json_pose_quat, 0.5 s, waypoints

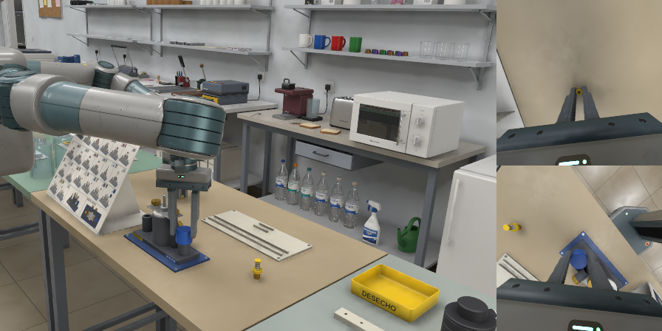R 385 -374 88, 0 0 -100, -64 77 0, 41. L 642 10 17, 0 0 -100, 100 0 0, 15. Base. Camera -245 -1275 590, 66 70 -28, 74 -67 5
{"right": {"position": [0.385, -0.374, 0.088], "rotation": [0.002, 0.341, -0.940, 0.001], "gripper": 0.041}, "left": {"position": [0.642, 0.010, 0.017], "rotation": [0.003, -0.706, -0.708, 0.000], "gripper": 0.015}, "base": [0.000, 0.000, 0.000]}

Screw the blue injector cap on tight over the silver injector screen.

{"right": {"position": [0.389, -0.375, 0.088], "rotation": [0.002, 0.625, -0.781, 0.000], "gripper": 0.056}, "left": {"rotation": [0.002, -0.706, -0.708, 0.000], "gripper": 0.009}, "base": [0.000, 0.000, 0.001]}
